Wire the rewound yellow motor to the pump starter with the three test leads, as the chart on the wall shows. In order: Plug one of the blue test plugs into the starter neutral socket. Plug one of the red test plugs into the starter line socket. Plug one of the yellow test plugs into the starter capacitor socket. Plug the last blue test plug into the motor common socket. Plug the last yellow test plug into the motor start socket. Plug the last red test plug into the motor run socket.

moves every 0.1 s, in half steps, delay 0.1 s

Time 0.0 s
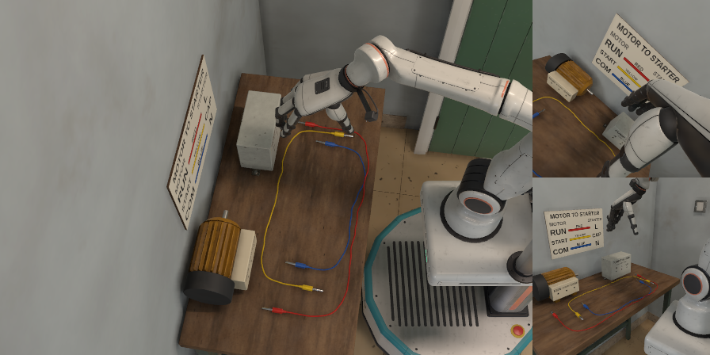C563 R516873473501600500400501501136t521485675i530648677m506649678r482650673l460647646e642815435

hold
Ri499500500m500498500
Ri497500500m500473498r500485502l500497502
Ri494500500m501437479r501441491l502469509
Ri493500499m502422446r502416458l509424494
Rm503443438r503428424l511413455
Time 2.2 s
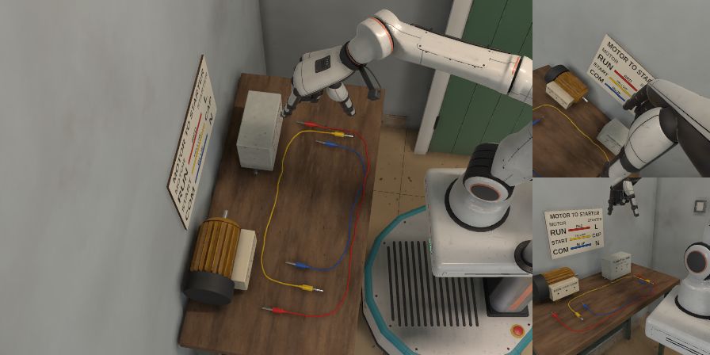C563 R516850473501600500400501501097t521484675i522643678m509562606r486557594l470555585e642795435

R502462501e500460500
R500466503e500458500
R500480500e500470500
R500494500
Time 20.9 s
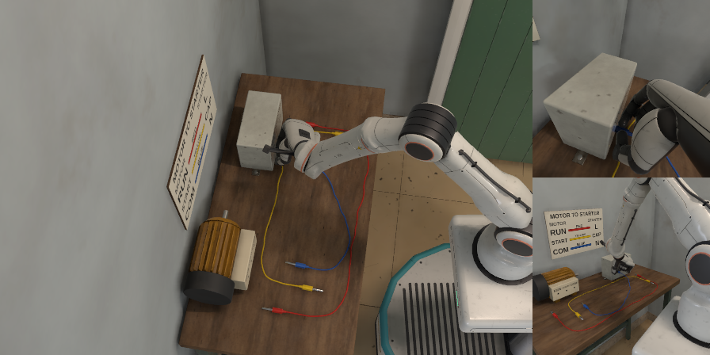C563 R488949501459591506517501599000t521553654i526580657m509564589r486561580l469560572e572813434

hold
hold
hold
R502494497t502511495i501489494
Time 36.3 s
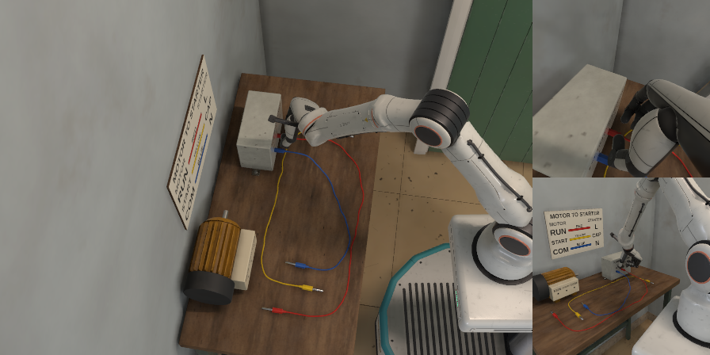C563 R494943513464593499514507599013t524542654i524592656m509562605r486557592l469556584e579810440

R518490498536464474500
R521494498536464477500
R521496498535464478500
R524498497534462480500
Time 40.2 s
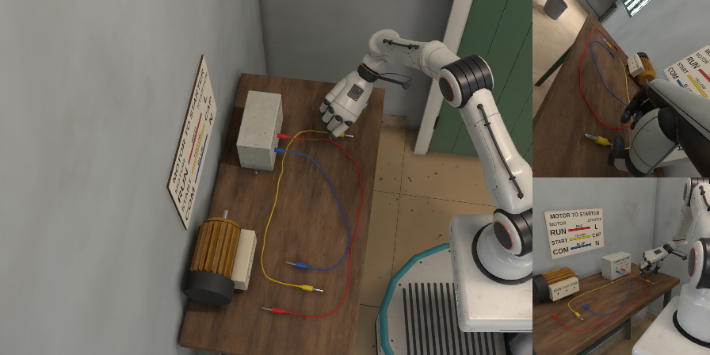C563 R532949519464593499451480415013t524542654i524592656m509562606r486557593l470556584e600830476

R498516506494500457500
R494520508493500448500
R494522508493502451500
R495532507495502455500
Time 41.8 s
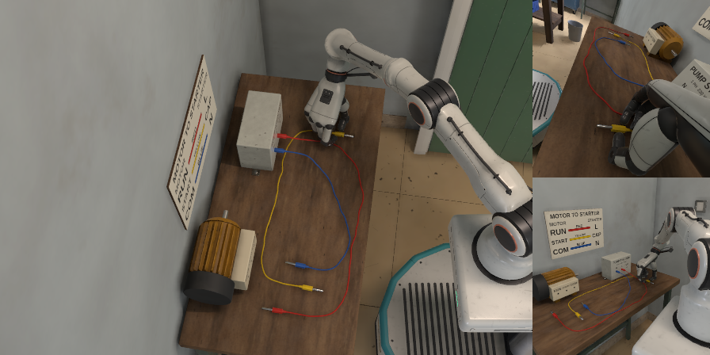C563 R533962521516598490445500416007t525546654i526588657m509562606r486557593l470556584e586856478

Rt499502500i500495500
Rt500502500i501495500
Rt500503501
Rt500499500i500499500
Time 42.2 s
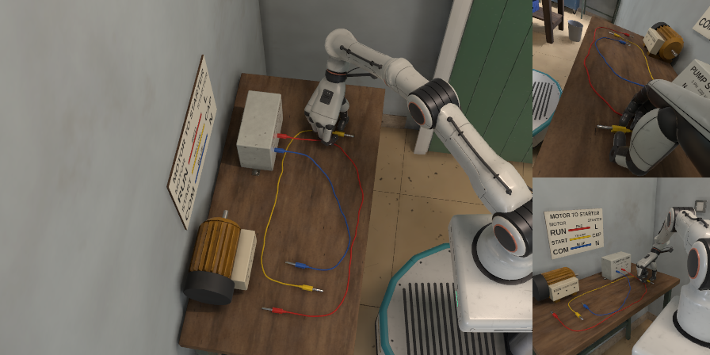C563 R533962521516598490445500416002t524548654i526582656m509562606r486557593l470556584e586856478

Rt500502499i500497499m500500498r500500499l500500499
Rt500505498i500495497m500499495r500500496l500500496
Ri501494498l501501496
R503502500m500500495r500500496l501501496
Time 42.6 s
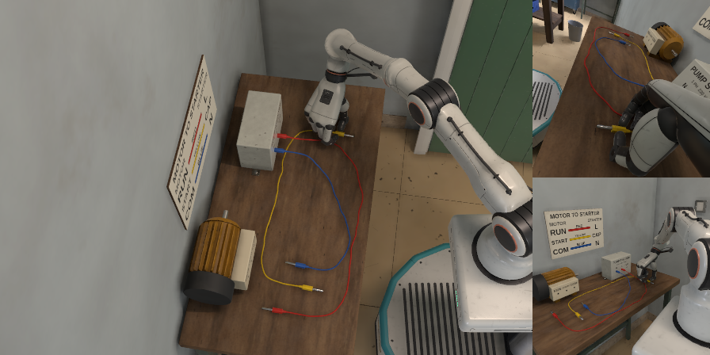C563 R533962521516598490445500416001t525549654i526581656m509562604r486557592l470556583e586856478

Rm500500495r500500496l501501497
Rt501505499r500501496l501501497
Rt500505499m500500496r500501496l500501497
R502500497t500506498i501494497m500500496r500501496l500501497
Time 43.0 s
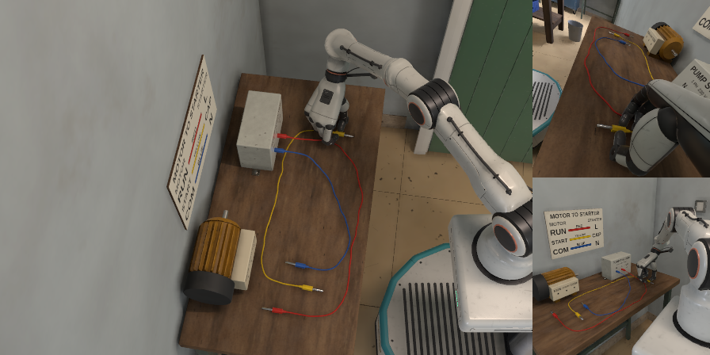C563 R533962521516598490445500416000t525550654i526580656m509561597r486557587l470557578e586856479

R502484497t500507498i501492497m500500496r500501496l500501497
R503468500498504503500t501508497m500500496r500501496l500501497
R503466502491518516500m500501497l500501497
R506478502483532527500m500501497r499502498
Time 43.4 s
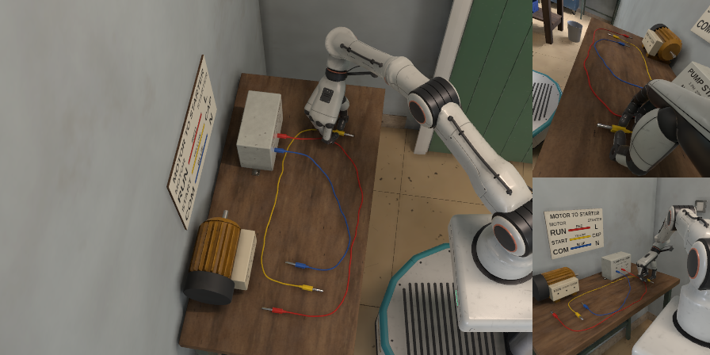C563 R533959521515598489444499417000t525550654i526580656m510561592r486559582l470559574e587854478

R505488503480540532500
R503492502480542532500m500502498r499502499
R503492502479544529500
R502492501480544528500
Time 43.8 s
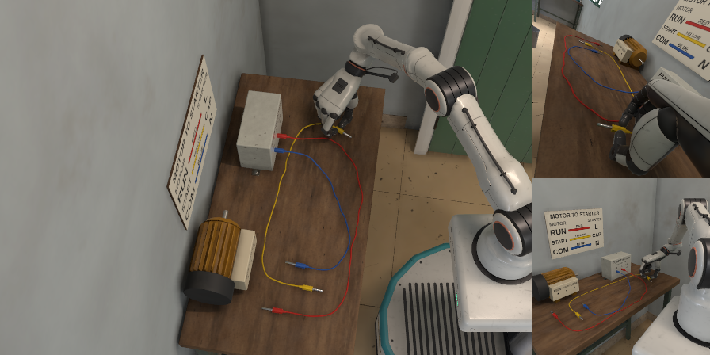C563 R533956521490596476427476436000t525550654i526580657m510563589r486560580l469559572e596847482

R500494500480546525500
R500496497481548523500
R500496497482550522500
R498496496483550517500
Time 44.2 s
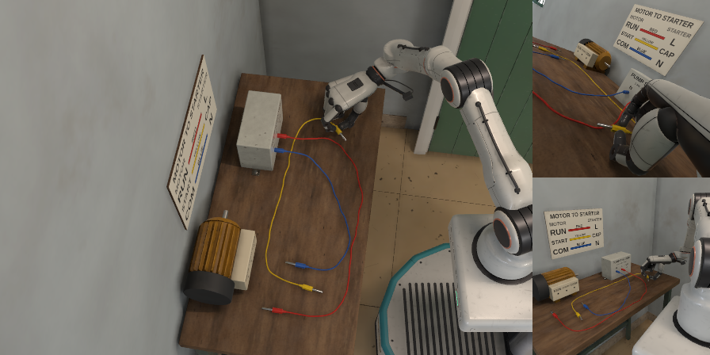C563 R531954521463588471417454469000t525550654i526580657m510564589r486561580l469559572e605842484

R495494497482552514500
R493494495485554511500
R492494494488552506500
R487492494490552500500
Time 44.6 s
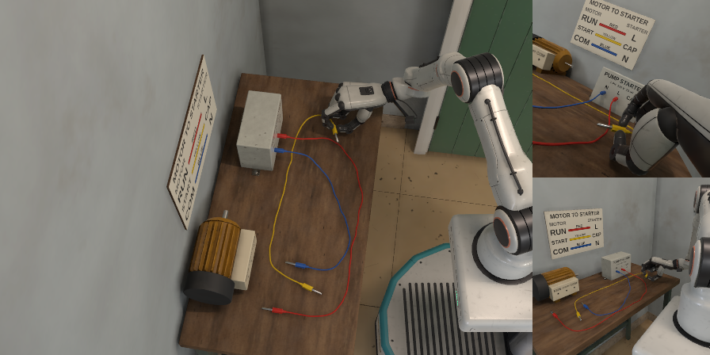C563 R529953521443580479418444509000t525550654i526580657m510564589r486561580l469559572e609835482

R483490493493554495500
R481490492496554492500
R479490492498552486500
R474490491500552483500
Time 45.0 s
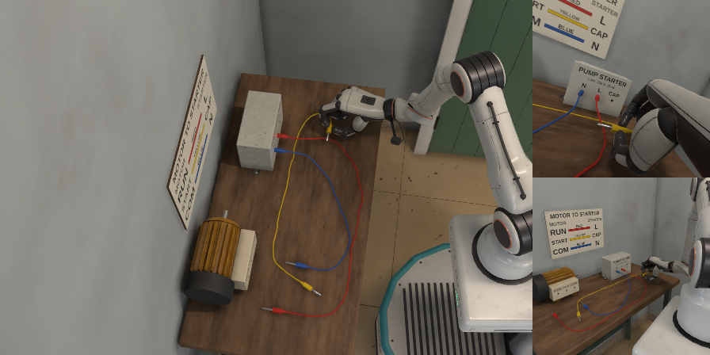C563 R526952521440580498428447545000t525550654i526580657m510564589r486561580l469559572e605824474

R473490490501548481500
R473488493499548480500
R472488495496546482500
R472488495493544485500
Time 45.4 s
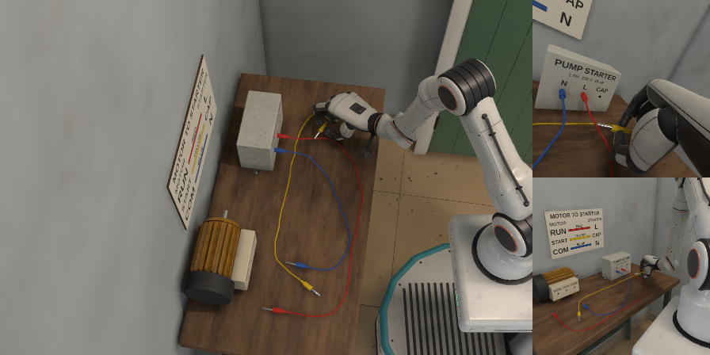C563 R521950521454587517444457571000t525550654i526580657m510564589r486561580l469559572e594813460

R473488496491544489500
R474488499486542492500
R476490500480542498500
R477488501475542504500
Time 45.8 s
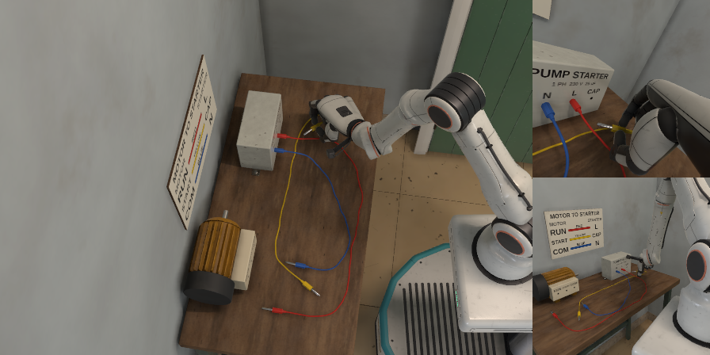C563 R517949521468592521468469589000t525550654i526580657m510564589r486561580l469559572e587809448

R477488501470542508500
R479490502466540513500
R480490503466538517500
R485492504466536520500
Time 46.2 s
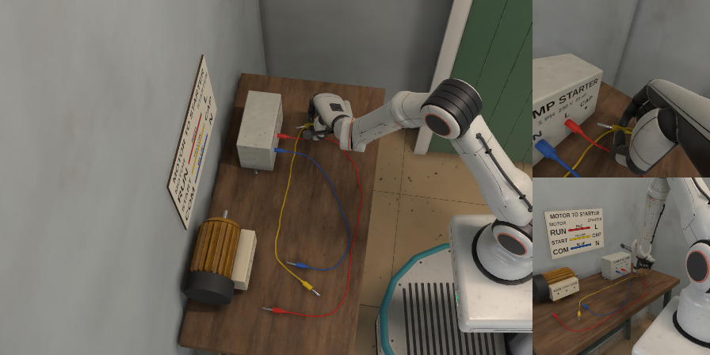C563 R513948521466594509499490599000t525550654i526580657m510564589r486561580l469559572e585808444

R490492503469530522500
R493494503472528522500
R494496501478520517500
R497498500489510509500
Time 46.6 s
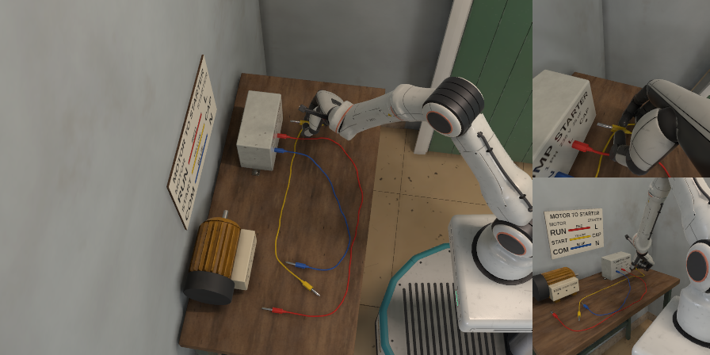C563 R509946521451587498523516596000t525550654i526580657m510564589r486561580l469559572e586807445

R500496500495504504500
hold
Rt500505499i501495498r500501499
Rt500503499i501496498m500500501
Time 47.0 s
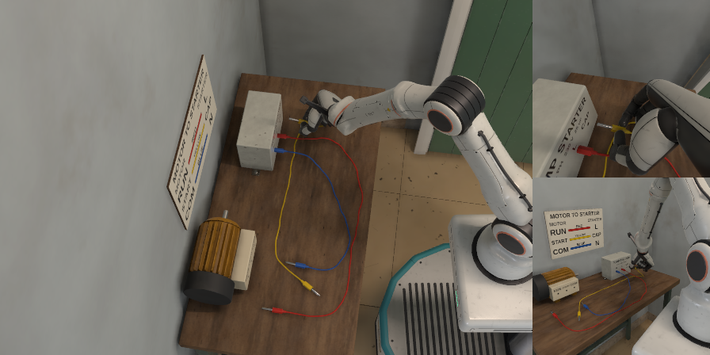C563 R508946521447585495527522594000t525550654i526580657m510564589r486561580l469559572e586808446

Rm500500502r500500501l500499501
Rt500504498
R503500500l501499501
hold
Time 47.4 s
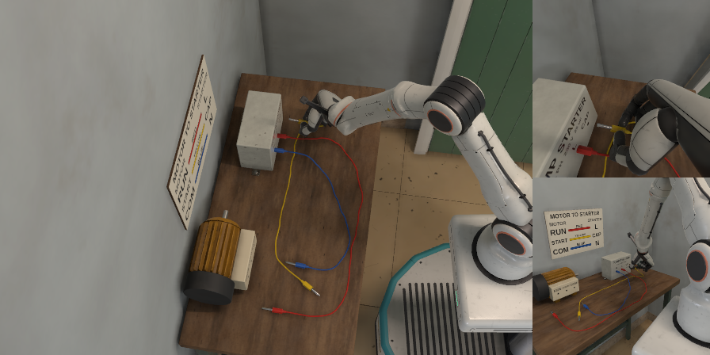C563 R508946521447585495527522594001t525550655i526580657m510564590r486561580l469559573e586808446

R504498498
hold
hold
hold
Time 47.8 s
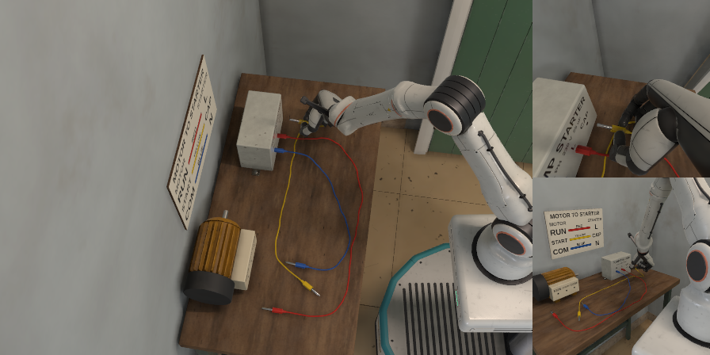C563 R508946521447585495527522594001t525550655i526580657m509564590r486561581l469558573e587808446

R499498502499502494500
R499500502499502487500
R498504499498502482500m500499501
R496506499496504478500
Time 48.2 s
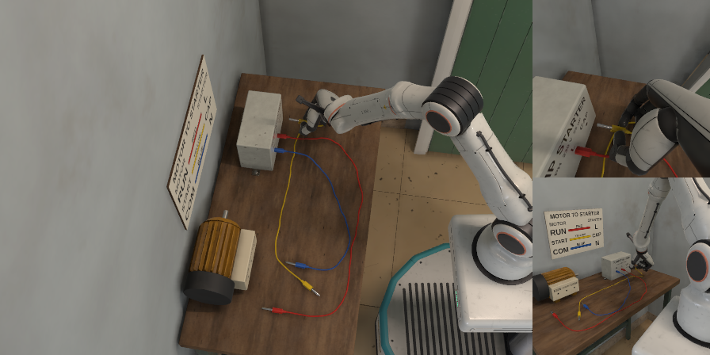C563 R508946522453588495529521593001t525550655i526580657m510564590r486561581l469558573e586808446

R492506501495506472500t500505498m499500500
R489508502494506467500i501495497m500501499r500500499l500501500
R482508502495506469500t500507497i501494497m500501498l500501499
R474506501496504475500i501493497
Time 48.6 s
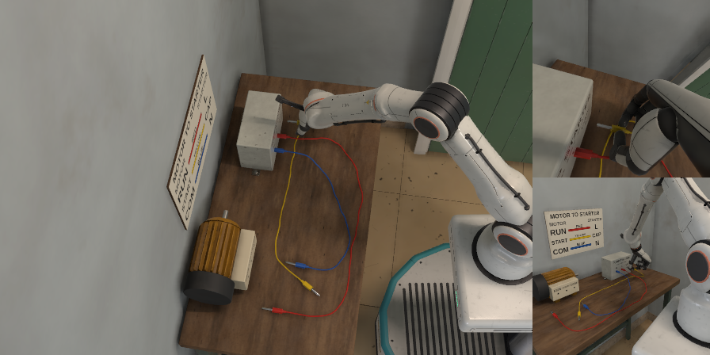C563 R507949522472596493538517591001t525550655i526580657m509564590r486561581l469559573e580813446

R477502501498502486500t501508496i501493496r500501499
R484500501t501508496i501492496
R492498501t501509496
R492496501t500507497i501493497
